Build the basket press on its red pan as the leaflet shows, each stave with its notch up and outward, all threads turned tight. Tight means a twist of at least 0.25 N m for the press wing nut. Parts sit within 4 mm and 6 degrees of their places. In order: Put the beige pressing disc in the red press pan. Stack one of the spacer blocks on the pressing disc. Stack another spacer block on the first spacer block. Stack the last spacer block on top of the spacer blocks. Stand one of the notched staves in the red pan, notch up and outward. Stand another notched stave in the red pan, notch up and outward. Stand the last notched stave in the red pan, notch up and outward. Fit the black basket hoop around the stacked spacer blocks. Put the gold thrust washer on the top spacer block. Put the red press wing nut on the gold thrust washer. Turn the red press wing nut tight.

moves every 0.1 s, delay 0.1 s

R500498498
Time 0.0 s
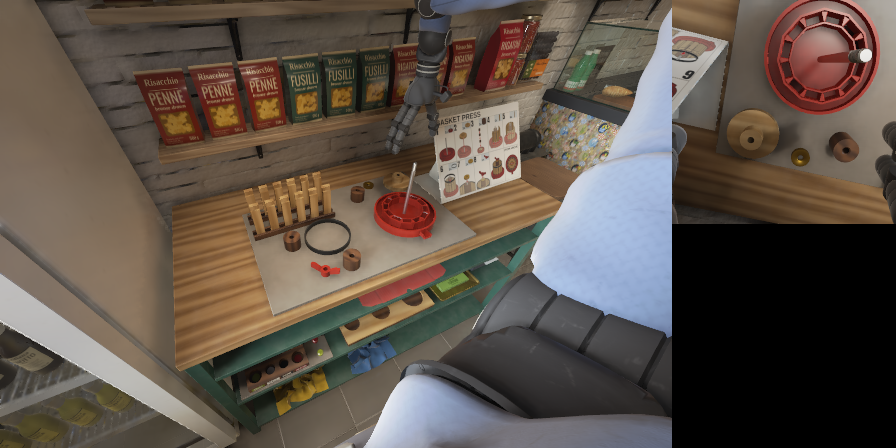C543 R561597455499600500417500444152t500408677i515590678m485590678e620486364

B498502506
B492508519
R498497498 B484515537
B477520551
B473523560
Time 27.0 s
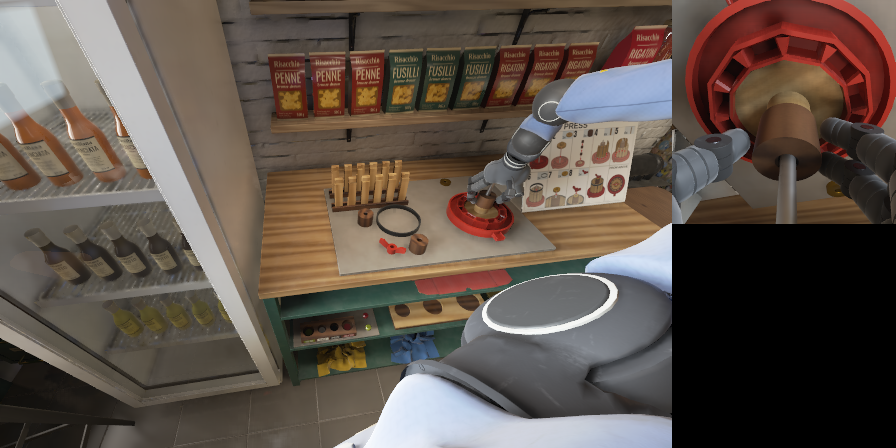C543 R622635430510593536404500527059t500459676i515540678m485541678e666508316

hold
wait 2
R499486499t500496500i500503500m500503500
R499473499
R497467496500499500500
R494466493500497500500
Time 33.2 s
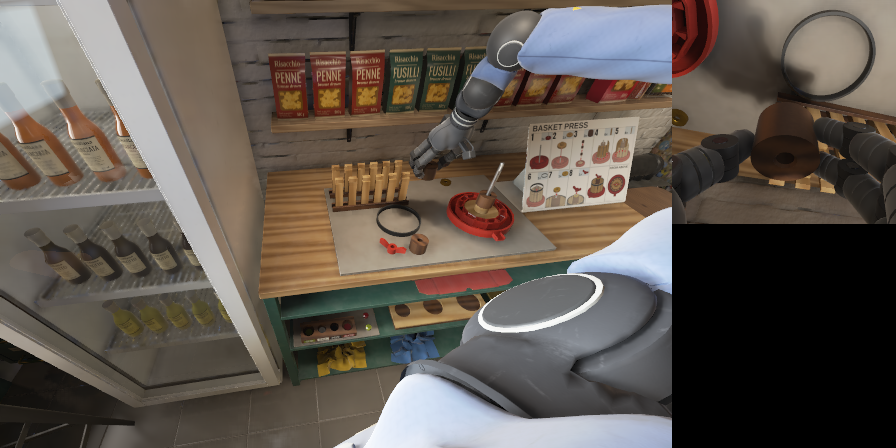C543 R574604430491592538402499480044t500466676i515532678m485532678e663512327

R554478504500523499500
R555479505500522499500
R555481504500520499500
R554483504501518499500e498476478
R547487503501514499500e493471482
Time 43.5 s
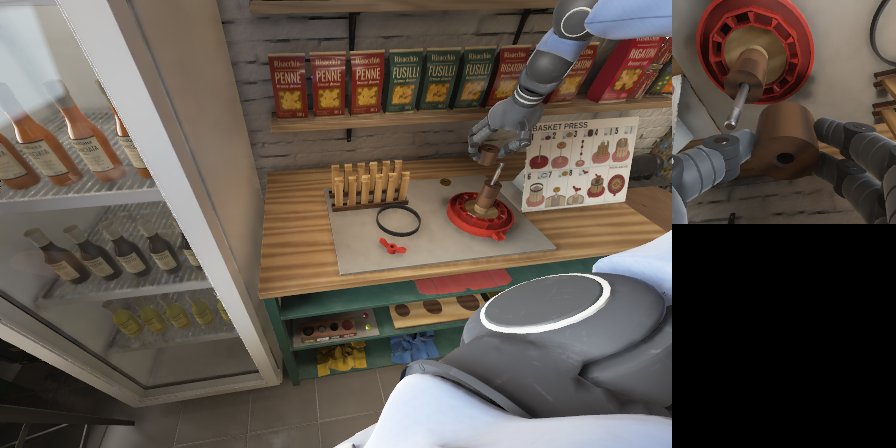C543 R611593431508592538403499523043t500467676i515532678m485532678e662493309

R508498505
hold
hold
hold
hold
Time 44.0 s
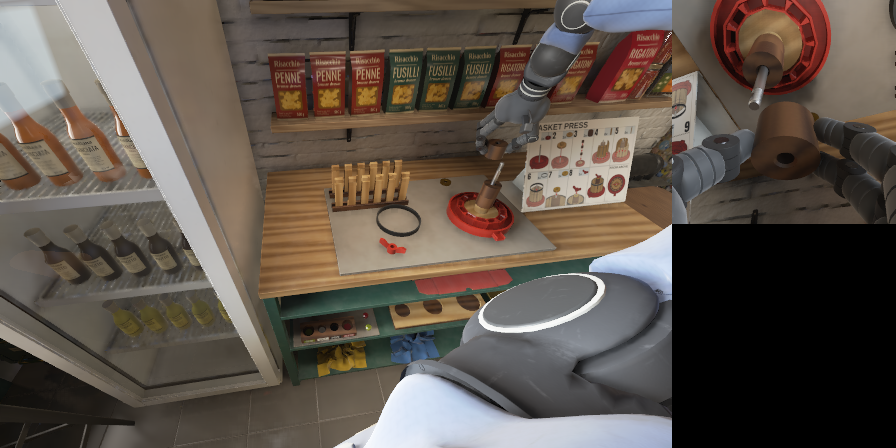C543 R615593434510592538404500527043t500467676i515532678m485532678e661493310

R509499494
R517500489
R518503488500500501500
R513506491
R506511496
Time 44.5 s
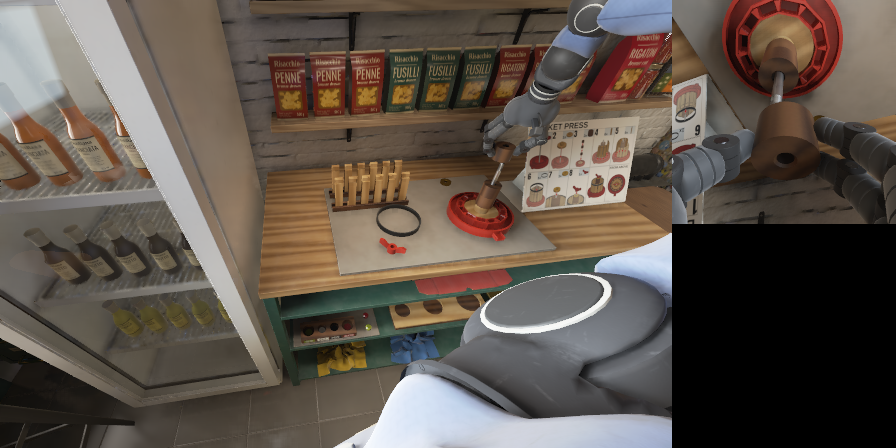C543 R621594430510592537404499526043t500467676i515532678m485532678e663493304

R501514498
R499521499
R499527499
R500530498
R500528498
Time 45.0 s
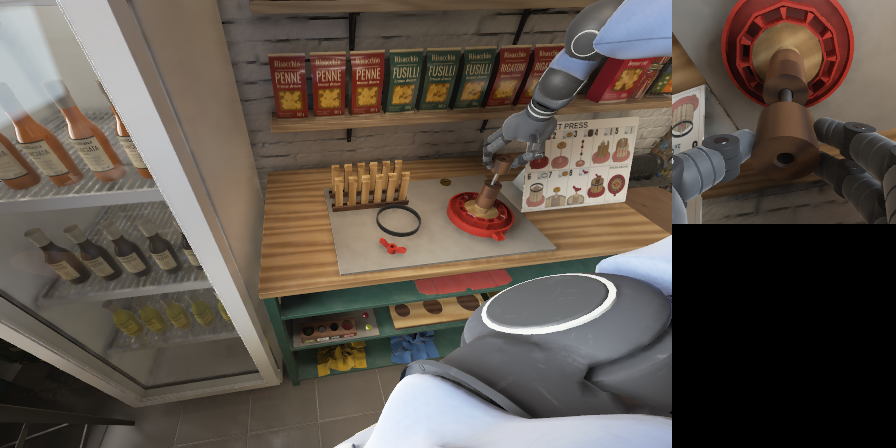C543 R622606430510592537404499526043t500467676i515532678m485532678e665497307

R499521498
R499513498
R499505498
hold
hold
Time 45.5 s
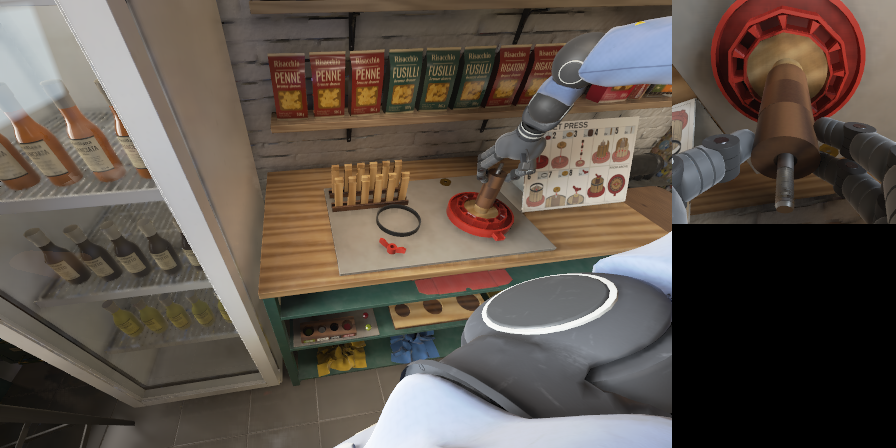C543 R621615430509592537404499526043t500467676i515532678m485532678e665499309

hold
R500499499t500508498i500493499m500494499
Rt500503500i500498500m500498500
Rt500499500i500501500m500501500
Rt500498500i500502500m500502500
Rt500497500i500503500m500503500
Rt500496500i500504500m500504500
Rt500493500i500507500m500507500
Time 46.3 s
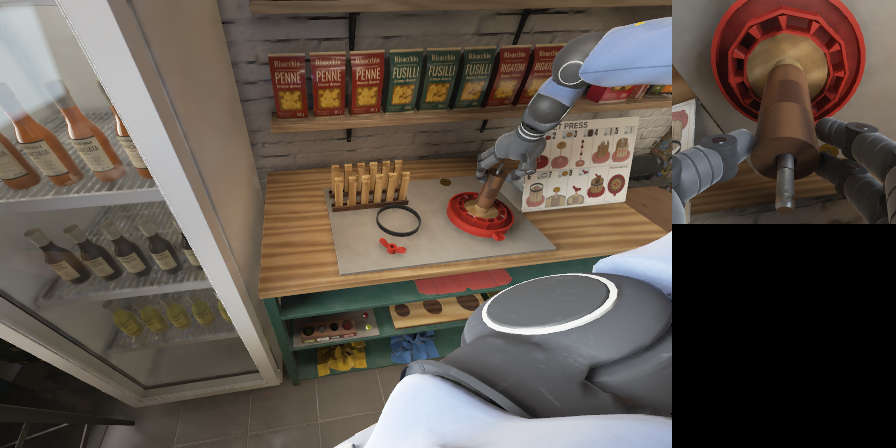C543 R622615430509592537404499526048t500464676i515535678m485534678e665499309

hold
Rm500505500
hold
hold
hold
R500486499
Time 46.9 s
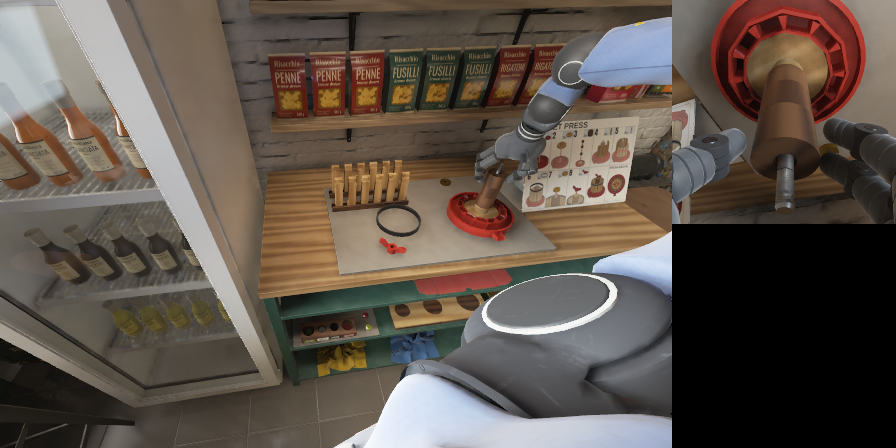C543 R622615430510592537404499526061t500458676i515541678m485541678e665499309

R499474499
R496464499500497500500
R492461500499493500500
R482464504497484499500
R472471508495474498500
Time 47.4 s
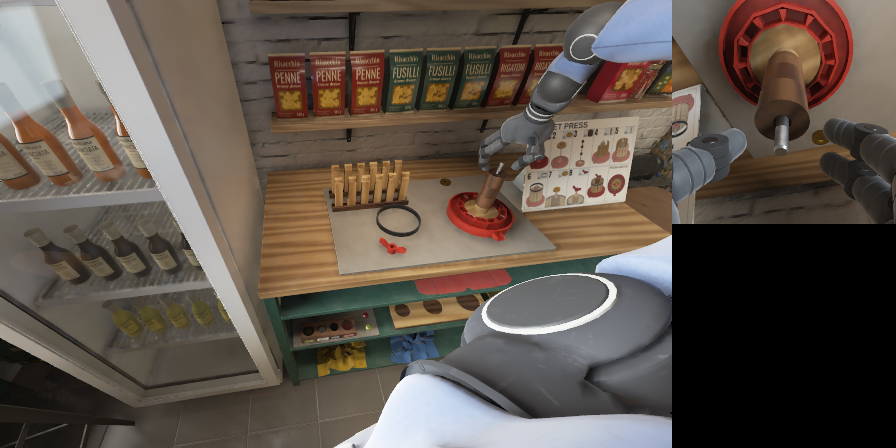C543 R619600430507593537402500519061t500458676i515541678m485541678e663494306

R465478510494467496500
R461483511494464495500
R460488511494465494500
R461493509495467494500
R464498508496469493500e486505536
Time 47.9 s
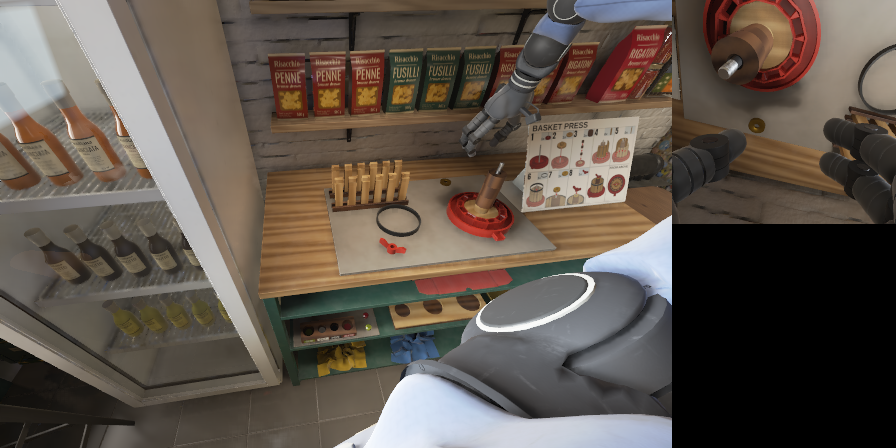C543 R600591436496596527410508458061t500458676i515541678m485541678e656490320

R466502507497471493500e488509535
R468507507498472493500
R467511508499472493500
R466515507500471493500
R465520507501471493500
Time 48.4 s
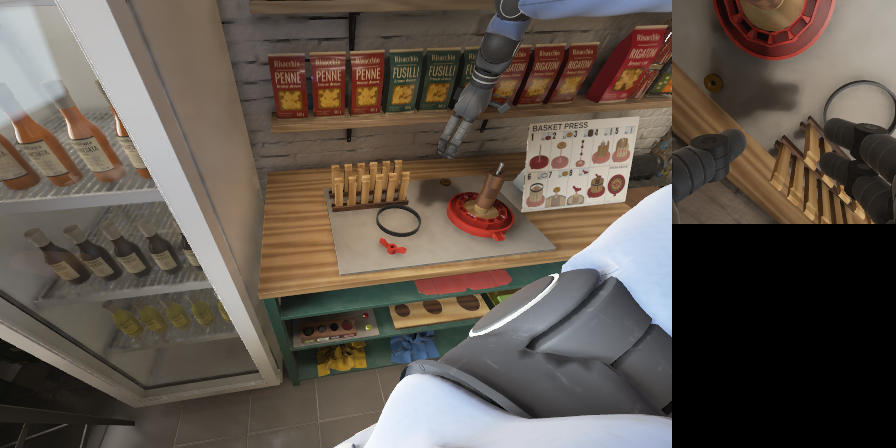C543 R582595441497598520447515417061t500458676i515541678m485541678e647490338

R465525507502471493500
R465530507503470494500
R466535507504470495500
R470536505504474496500
R480531503503483497500
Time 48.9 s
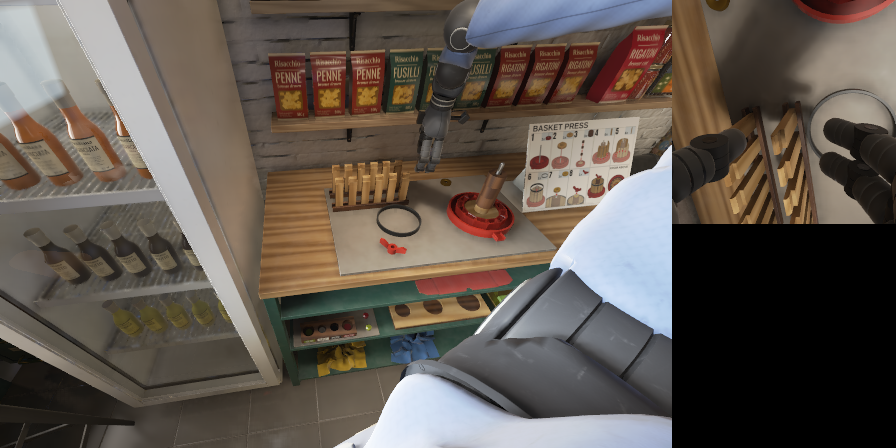C543 R563612445498597522501522402061t500458676i515541678m485541678e636491353

R491522501502492499500
R497510499501497501500
hold
hold
hold
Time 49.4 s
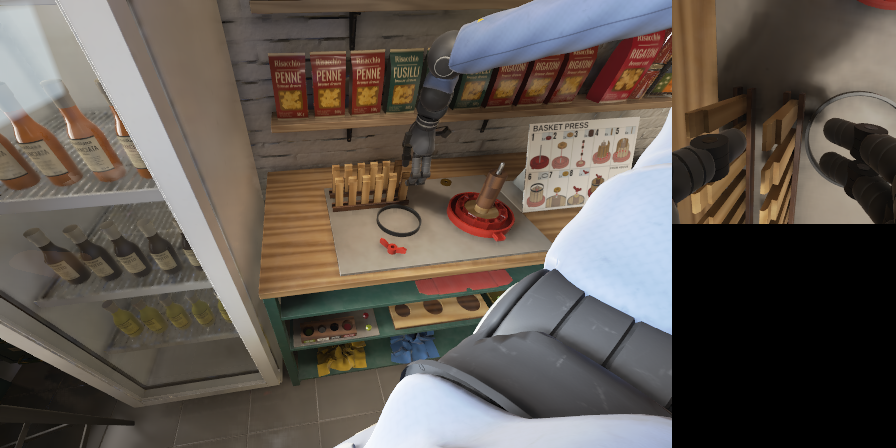C543 R560621446497597524513524404061t500458676i515541678m485541678e635494356

Rt500502500i500495500m500495500
Rt500504500i500496501m500496501
Ri500495501m500495501
Ri500494500m500494500
Ri500493500m500493500
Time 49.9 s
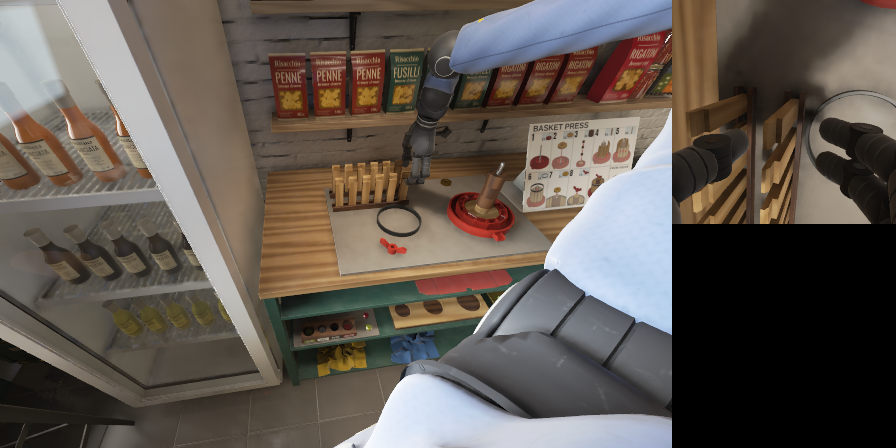C543 R560621446497597524512524404054t500461676i515537679m485537679e635494356

Ri500493500m500493500
Ri500494500m500494500
Ri500493499m500493499
Ri500493499m500493499
Ri500493499m500493499
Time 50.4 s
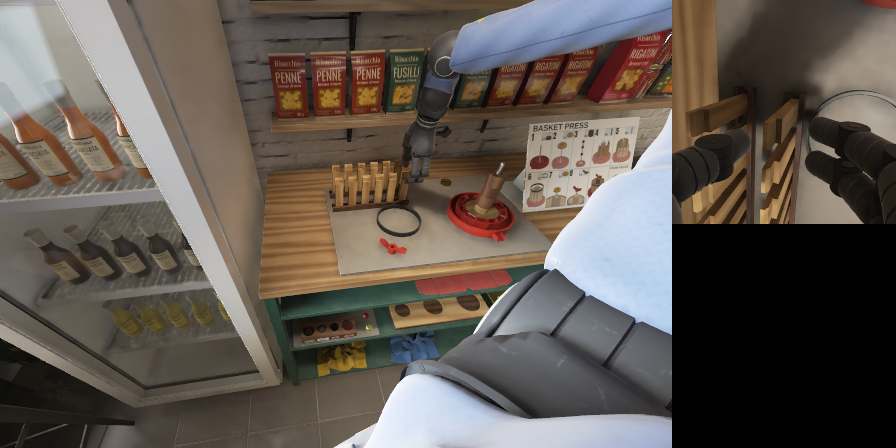C543 R560621446497597524512524404043t500461676i515527678m485527678e635494356

Ri500494499m500494499
Ri500494499m500494499
R500499499i500494499m500494499
R499506498501500500500i500494499m500494499
R499513498502500499500i500494499m500494499
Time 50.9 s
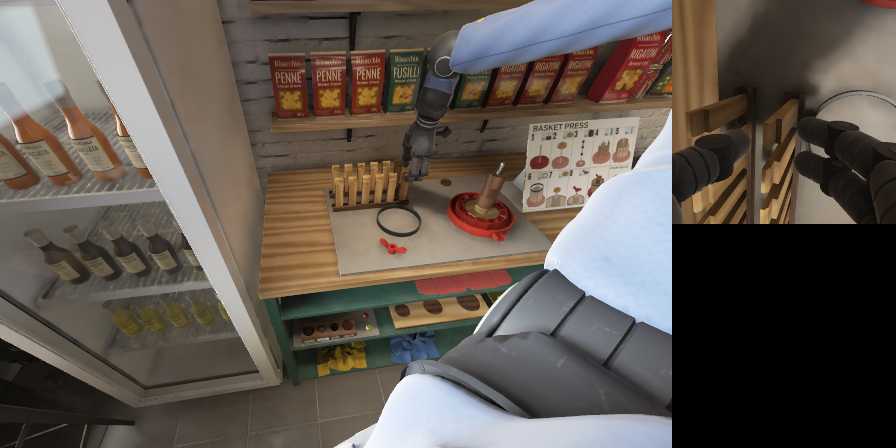C543 R560621446497597524512524404034t500461676i515518677m485518677e635495356

R499517498i500494499m500494499
R499518499i500494499m500494499
R500517499i500494499m500494499
R500514498i500494498m500494498
R500507498i500494498m500494498
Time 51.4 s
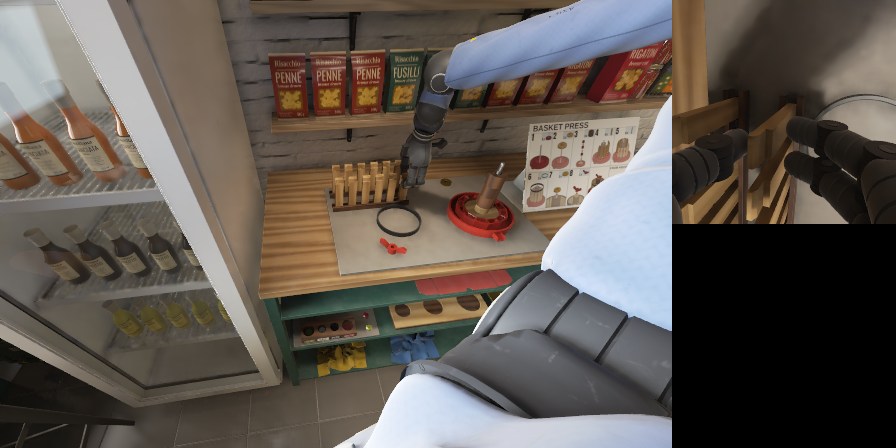C543 R559631446498597525513525404025t500461676i515509675m485509675e635500360

hold
hold
hold
Rt500506500i500493496m500493496
hold
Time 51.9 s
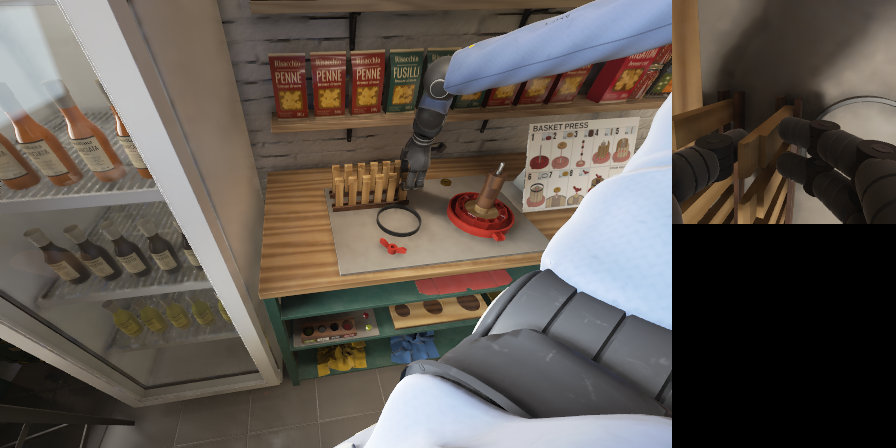C543 R559632446497597525513525404018t500463676i515503673m485503673e635500360

hold
Ri500496497m500496497
Rt500504501i500496497m500496497
Rt500506500i500495496m500495496
Rt500507500i500494496m500494496
Rt500508499i500494496m500493496
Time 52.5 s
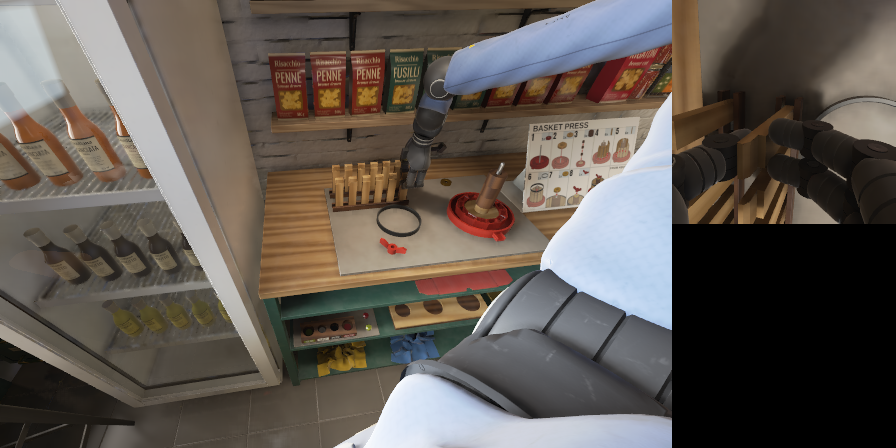C543 R559632446497597525513525404008t500467678i515497668m485497668e635500360

Rt500509498i500493495m500492495
hold
hold
R499487498
R501474497
R506463493
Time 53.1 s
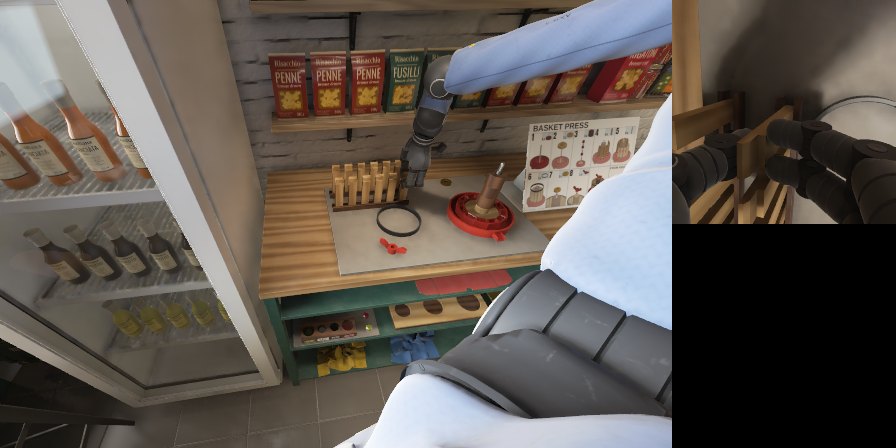C543 R559629446497597525513525404007t500467678i515496667m485497668e635498357

R513460488e510482477
R521465482499500500500e505468470
R527472477e501459464
R533480474e508471462
R536487473e518487463
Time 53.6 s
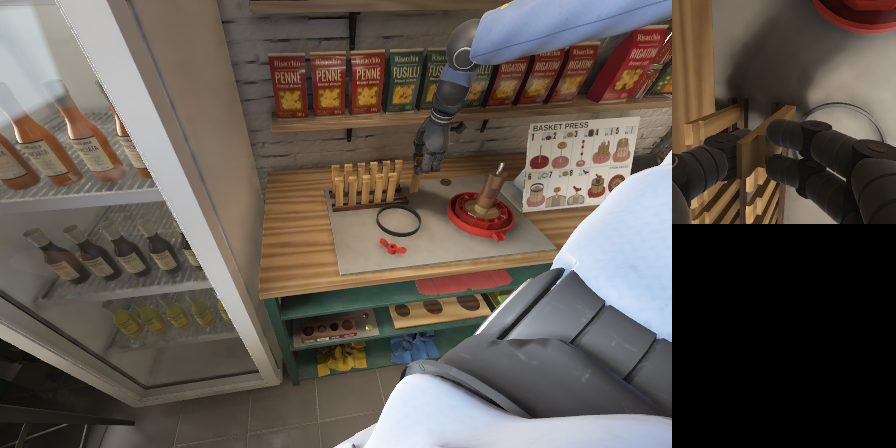C543 R570612437497597525513525404007t500467678i515496667m485497668e639481339

R539493473e520494463
R543496471e519493460
R545498468499500500500e518492457
R548498465e516490455
R551500464e513490453
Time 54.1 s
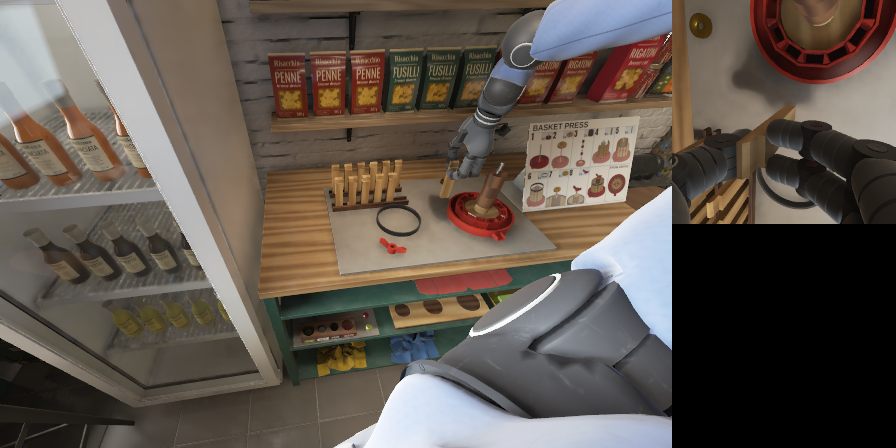C543 R592610422496597525513525404007t500467678i515496667m485497668e649476315

R553502464e511492454
R554503465e509494457
R548506473
R540510482
R526513495
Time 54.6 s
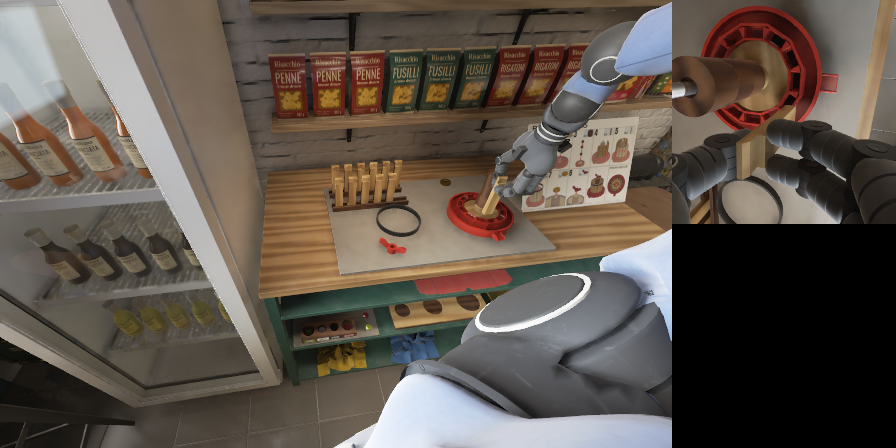C543 R619613406496597525513525404007t500467678i515496667m485497668e654473294

R512513507
R502509509
R499503504
hold
hold
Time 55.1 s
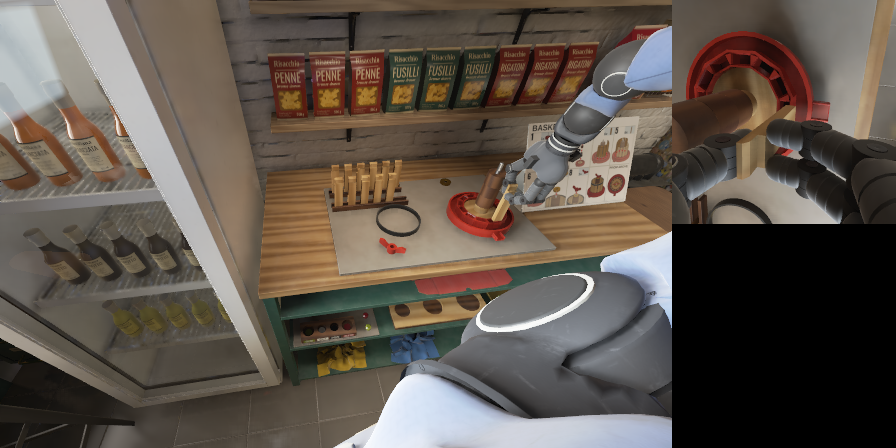C543 R624619407497597524513524404007t500467678i515496667m485497668e654475296

R498502503503501499500
R498508506505501498500
R498514504
R499516501
R499516500
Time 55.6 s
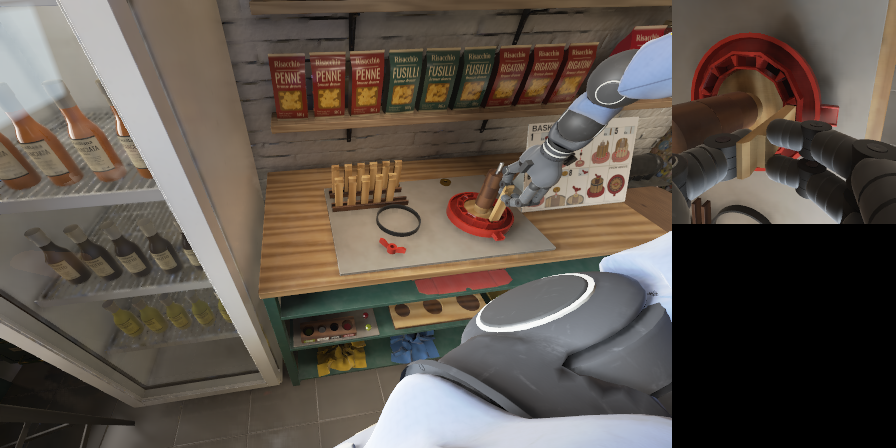C543 R624623409499596528512528405007t500467678i515496667m485497668e656478299

R499514499
R500507498
hold
R499499499t500502499i500498498m500498498
Rt500502498i500497497m500497497
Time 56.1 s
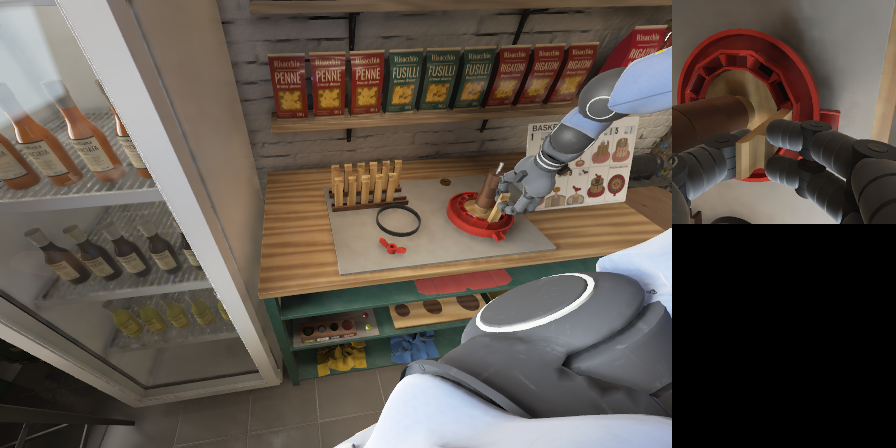C543 R624628409499596528512528405007t500467678i515496667m485496668e657481301

Rt500502498i500496497
Rt500503498i500495496m500496497
Rt500506498i500495496m500495496
Rt500496499i500504504m500505504
Rt500493499i500507504m500508504
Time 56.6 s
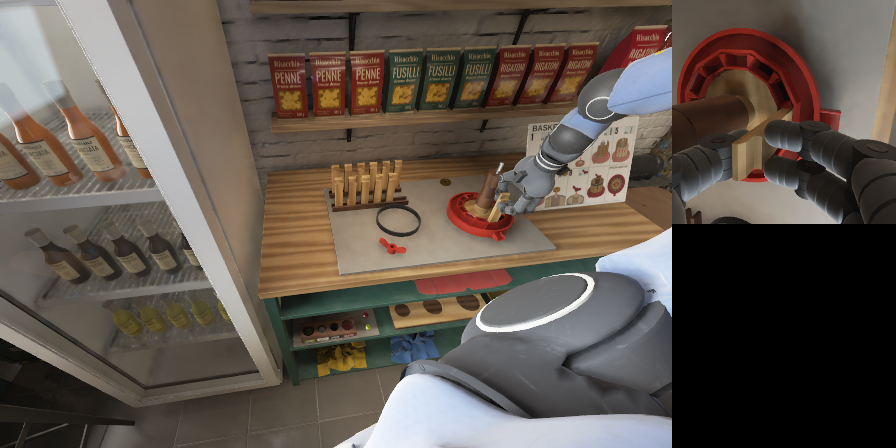C543 R624628409499596528512528405008t500465676i515495665m485495666e657481301

Rt500492499i500508504
Rt500492501i500506504m500505504
Rt500495501i500502502m500501502
Rt500499502
Rt500504502i500500502m500500502
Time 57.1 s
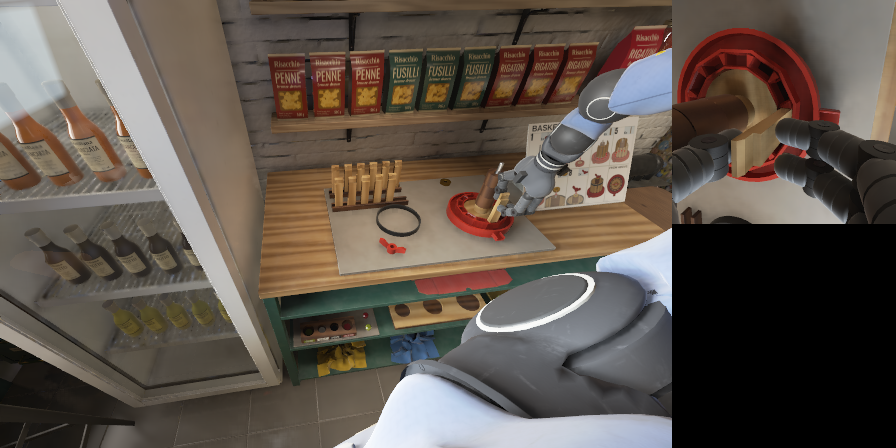C543 R624628409499596529512529405023t500457677i515503671m485503671e657481301

Rt500505502
Rt500507500
Rt500503499
Rt500500499
Rt500498499
hold
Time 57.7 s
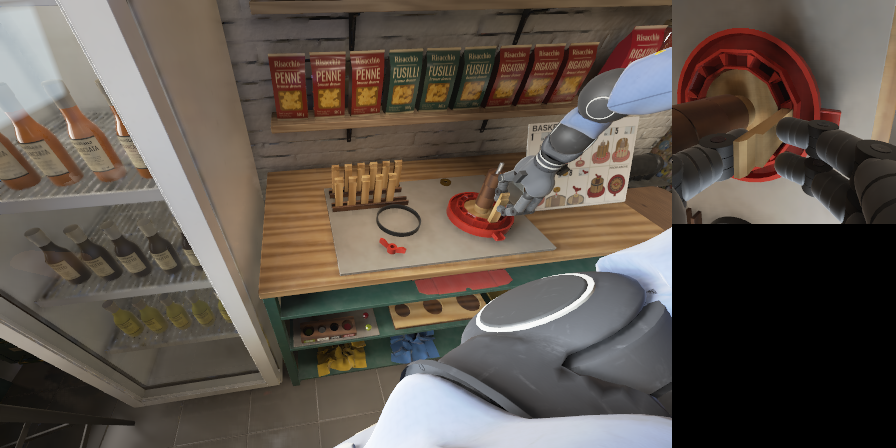C543 R624628409499596528512528405019t500462677i515503673m485503673e657481301

hold
R499486499
R499473500
R497460500
R493454502i500501501
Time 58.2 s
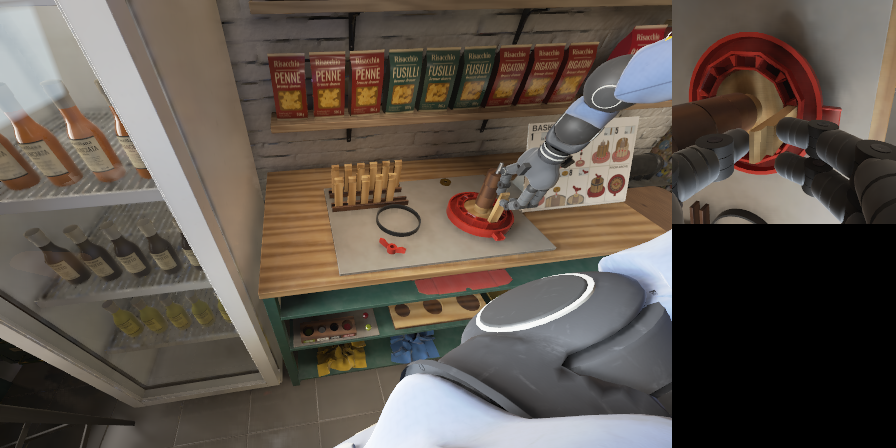C543 R623619410499596528513528405019t500461677i515503673m485503673e655476297

R482454507
R469459512499500501500
R458469518
R450478521
R446487523499500500500
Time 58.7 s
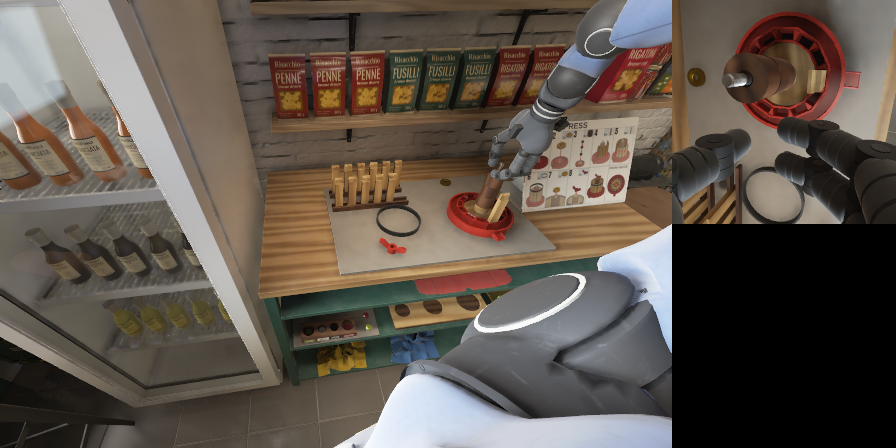C543 R606600417498596527512527405020t500461677i515504674m485503673e648469303

R444492524
R443498524499500501500
R446502524e482508549
R450506522e480508547
R453508520500499501500e481510544
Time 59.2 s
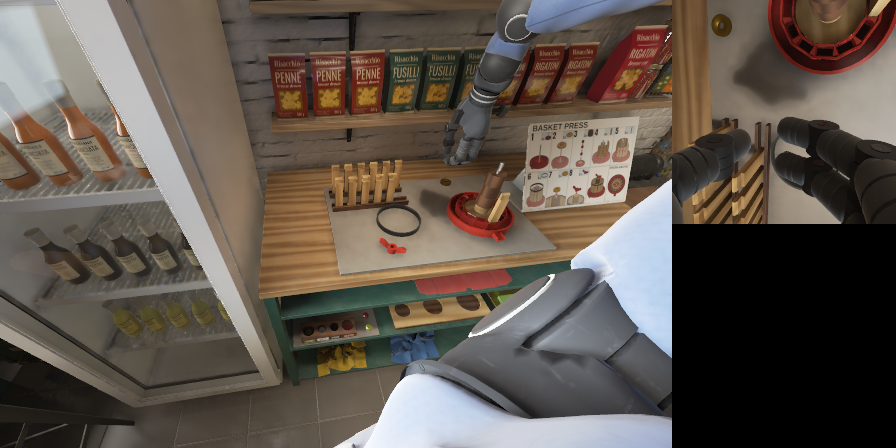C543 R577600431498597525512525404020t500461677i515504674m485503673e638471328

R457511518e485515542
R461515517e489522541
R464517516500500501500e486521539
R465521515e481517537
R466526514e479516537
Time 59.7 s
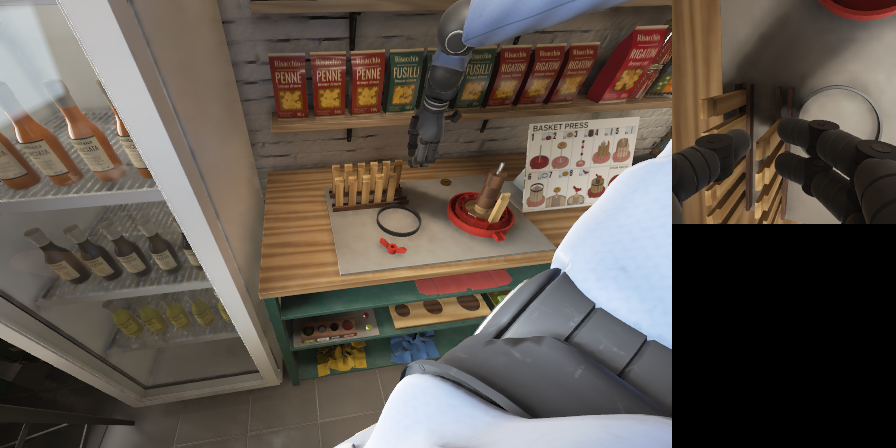C543 R556609441498597524512524404020t500461677i515504674m485503673e628477350

R472527511e488523533
R483525506500499501500e495524524
R493518502e499518514
R498507499
hold
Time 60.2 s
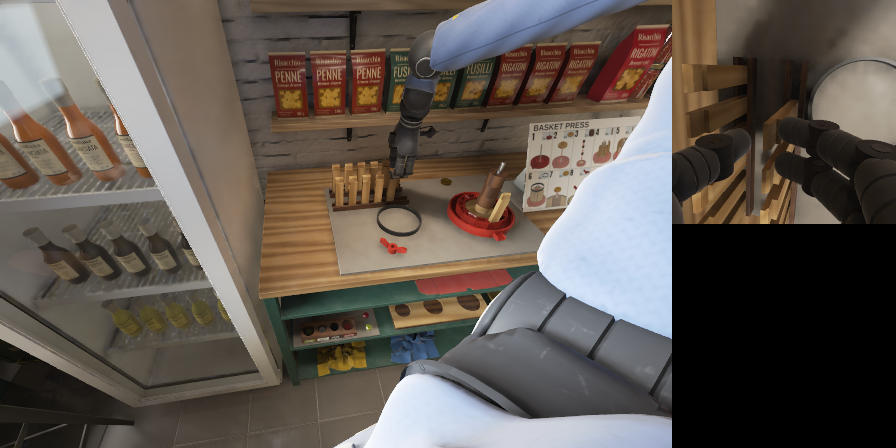C543 R548621444497597523513524404020t500461677i515504674m485503673e623484360

hold
hold
R499506499501500500500
R499514499502500500500
R500518498
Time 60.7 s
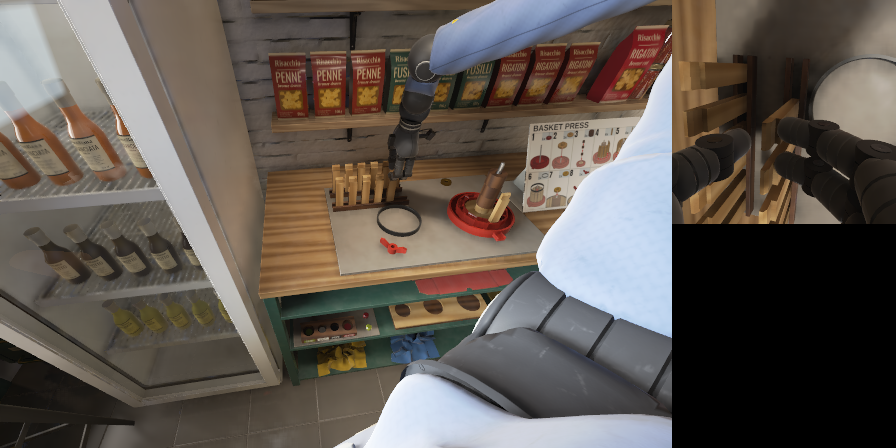C543 R548624444497597525513525404020t500461677i515504674m485503673e623486362

R500518498
R500517498
R500514499
R500507499
hold
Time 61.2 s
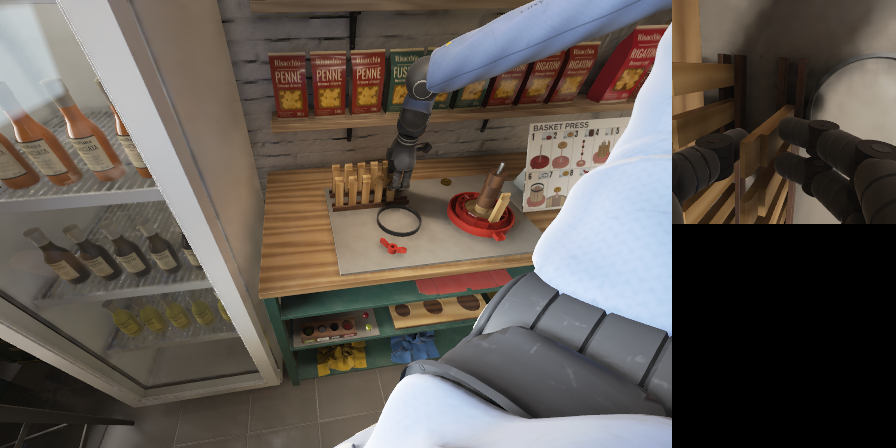C543 R548632444497597525513525404020t500461677i515504674m485503673e623491365

hold
hold
hold
Rt500507500i500494497m500495497
hold
Ri500495497m500495497
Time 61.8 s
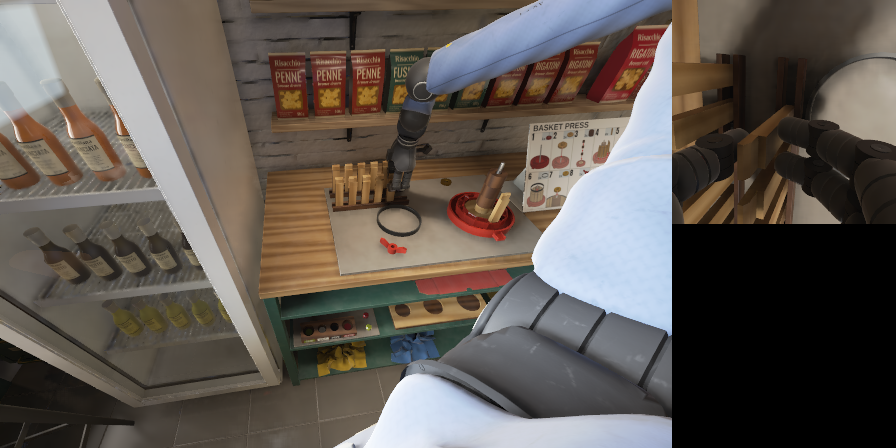C543 R548632444497597525513526404015t500464677i515502673m485501672e623491365

Ri500497497m500497497
Rt500503499i500497497m500496497
Rt500504499i500496497m500495497
Rt500505498i500496496m500494496
Rt500507498i500495496m500493496
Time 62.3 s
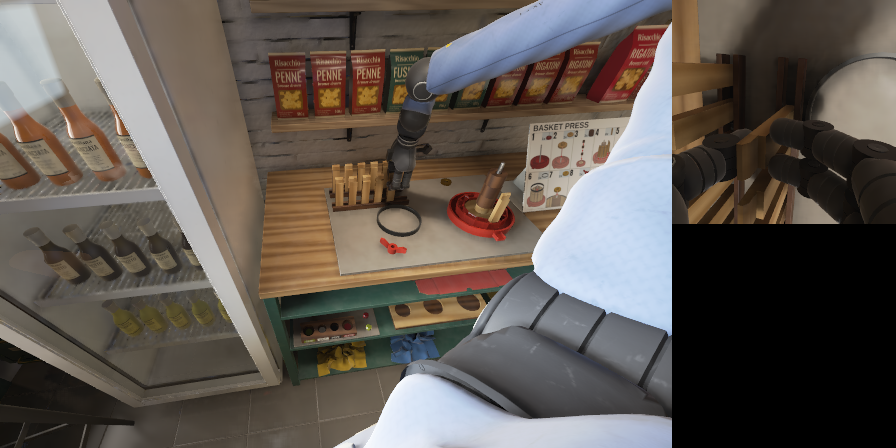C543 R548632444497597525513526404009t500467677i515498670m485498669e623491365

Rt500508498i500494496m500493496
Rt500509498i500493496m500493496
hold
hold
R499487498
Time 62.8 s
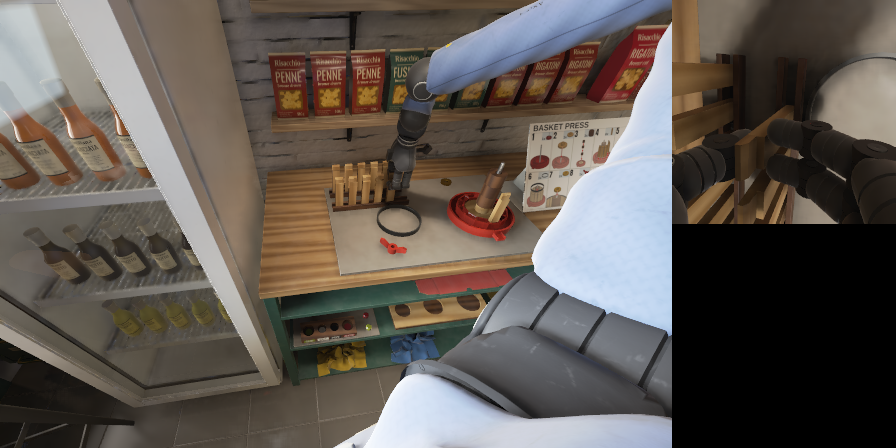C543 R548632444497597525513526404007t500467676i515497668m485497669e623491365

R500477498
R504471494
R510471490500499500500e510489483
R518474485500497500500e513484476
R524477481500496500500e518486471
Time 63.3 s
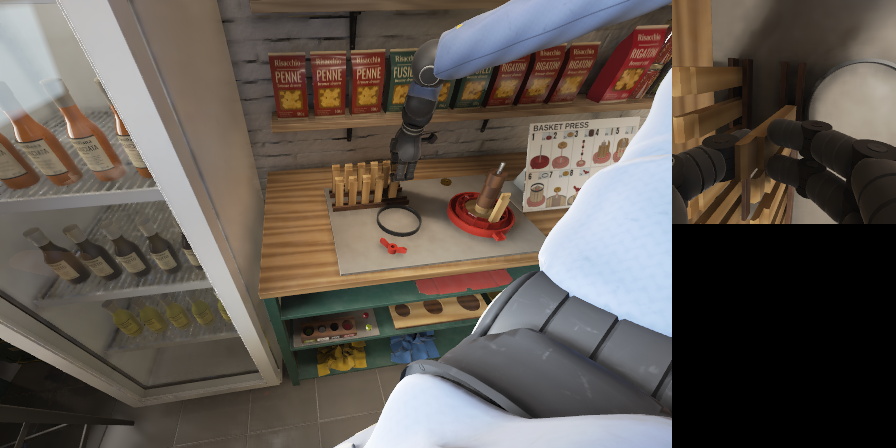C543 R551621442496597526514526404007t500467676i515497668m485497669e628483355

R527479477499496499500e523493469
R528481477499496499500e524496469
R529483478500496500500e522495468
R529484478500496500500e520493466
R531485475499496499500
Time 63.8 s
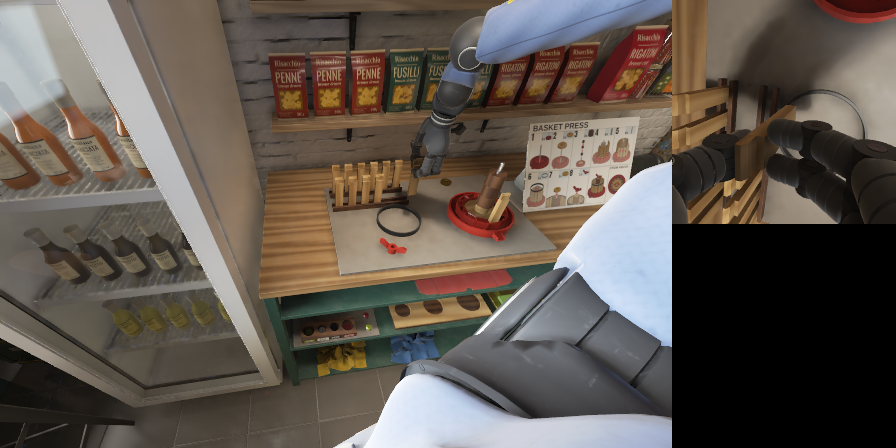C543 R566611431494597525521526406007t500467676i515497668m485497669e640479336

R534485474499496499500
R538485473499495500500
R542487472500494500500
R546489470500493499500
R549491470499493499500e509488452
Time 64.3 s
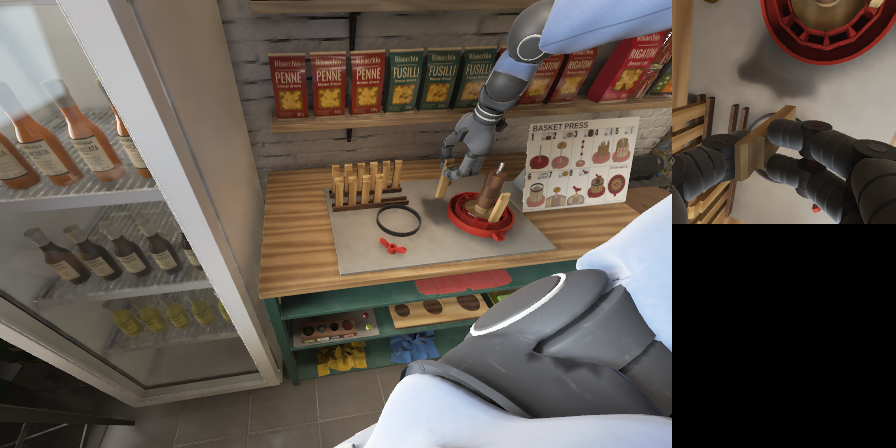C543 R586605416492597525531526408007t500467676i515497668m485497669e649473309

R550493471499493500500e507489454
R551496473499493500500e507493457
R553499476499492499500
R555503481499491499500
R554508491499490500500
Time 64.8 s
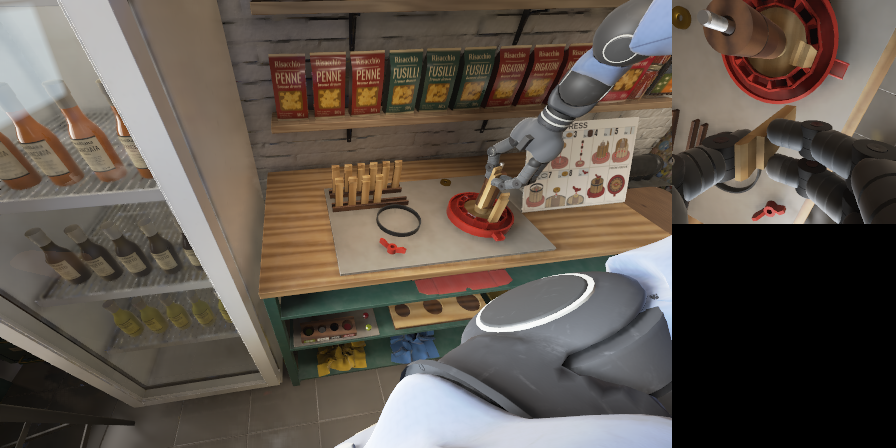C543 R614603403489597522544525414007t500467676i515497668m485497669e652469287

R552514503500490500500
R543519514500491499500
R531523522500492499500
R515523523500495499500
R501519520500497499500
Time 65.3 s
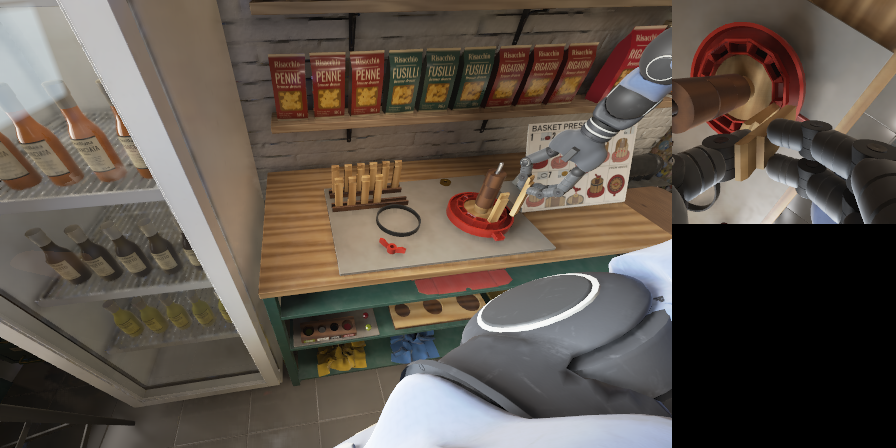C543 R637614408484597519558525422007t500467676i515497668m485497669e655475294

R494511513
R494504505
hold
hold
hold
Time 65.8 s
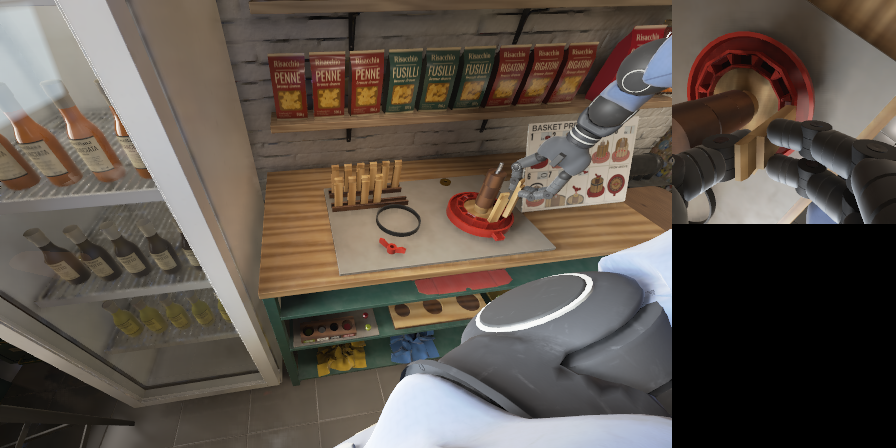C543 R636618413485597519559524423007t500467676i515497668m485497669e655477299

R497504501503501501500
R495509503505501502500
R496514501504500501500
R499516500
R499516500501500500500
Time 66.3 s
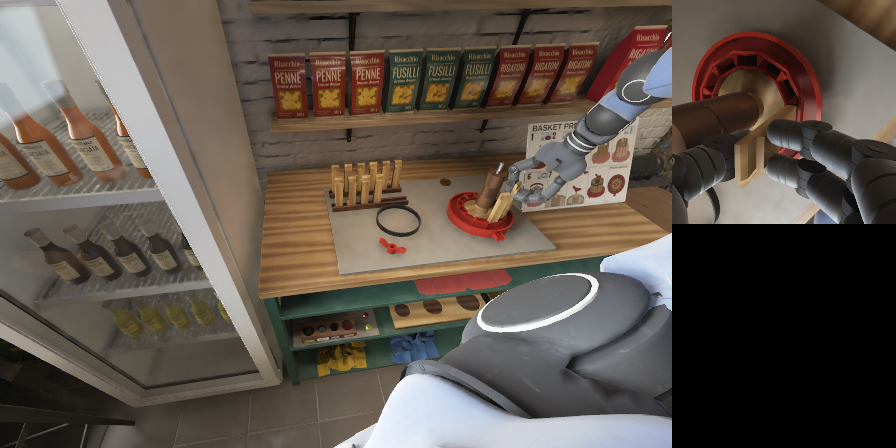C543 R634623414483596524558529424007t500467676i515497668m485497669e658482299

R499514499
R499508499
hold
Rt500501500i500497497m500498498
Rt500503500
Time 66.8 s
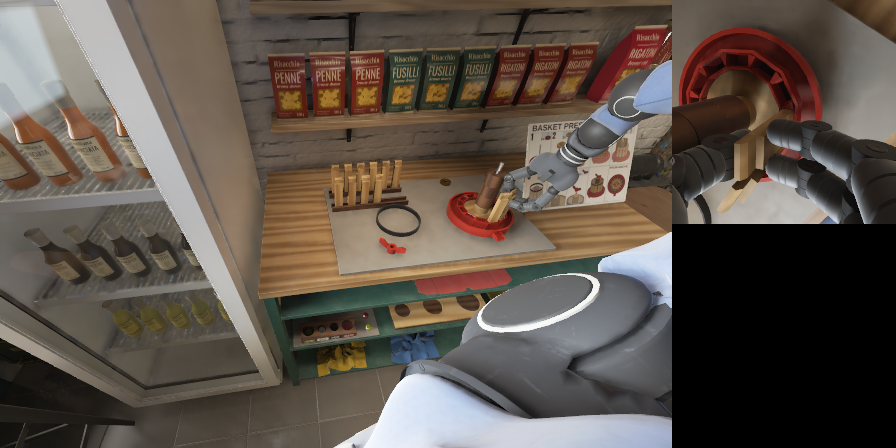C543 R634629414483596524558529424007t500467677i515497668m485497669e659484300

Rt500497500i500504503m500505503
Rt500494500m500506504
Rt500494499i500506504m500507504
Rt500494499i500505503m500504503
Rt500497499i500503503m500501502
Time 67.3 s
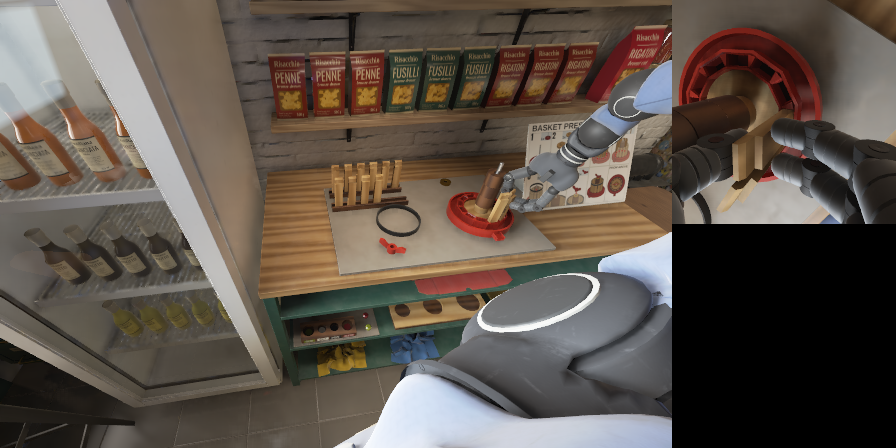C543 R634629414483596524558529424018t500461677i515501671m485503672e659484300

Rt500500499i500501502
Rt500503500
Rt500506501
hold
hold
